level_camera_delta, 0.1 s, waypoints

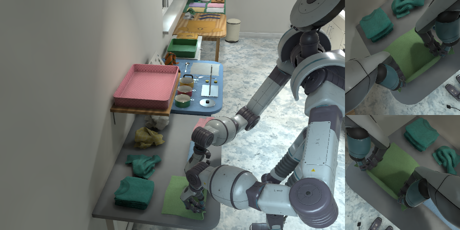R 139 1105 1050, 49 87 -7, -87 48 -5, 0, tips 21 44 154, 30 62 155, 5 60 154. L 116 1107 891, 49 87 -7, 82 -48 -29, 0, tips 20 -50 154, 26 -67 154, 5 -64 154. Base. Camera 1892, -1 56 83, 100 1 0

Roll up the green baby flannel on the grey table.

R484508503497500480500t504534485i498477490m501491495 L484509503497500480500t506465485i503520492m501510495 B500500500
